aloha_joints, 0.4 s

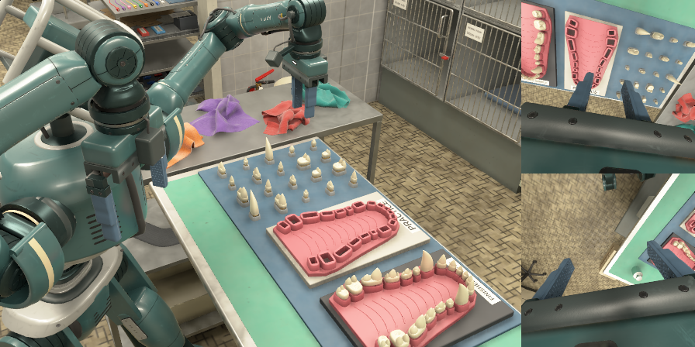R joints 164 38 -116 96 -33 109 -125, 300 -186 477, 0 0 -100, 0 100 0, 110. L joints 154 63 -124 100 -59 109 -99, 369 354 366, 1 -1 -100, -72 69 -1, 43. Torso joints 394. Base. Camera 654 -656 910, -29 77 -57, 94 35 -1
[2.686, 1.104, -2.163, 1.754, -1.038, 1.906, -1.733, 0.39, 2.859, 0.666, -2.024, 1.682, -0.570, 1.902, -2.188, 1.00, 0.394, 0.000, 0.000, 0.000]

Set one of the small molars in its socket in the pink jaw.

[2.644, 1.366, -2.164, 1.690, -1.315, 1.989, -1.532, 0.39, 2.860, 0.666, -2.024, 1.681, -0.570, 1.903, -2.188, 1.00, 0.393, 0.000, 0.000, 0.000]
